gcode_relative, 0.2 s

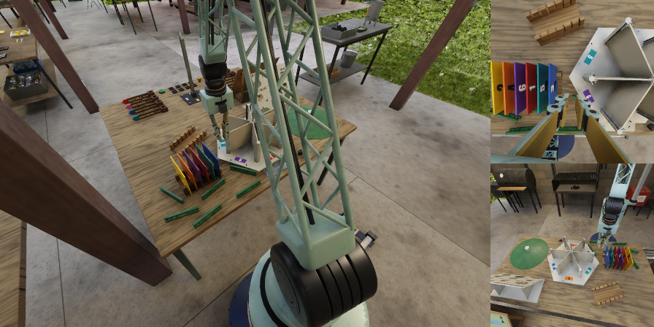R 703 -193 231, 0 -1 -100, -12 -99 1, 18. Base. Camera 43 162 848, 53 -40 -74, -61 -80 0

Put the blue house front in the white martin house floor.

G91 G1 X8.2 Y37.2 Z-9.8 A-0.1 B0.2 C3.9 S18.0
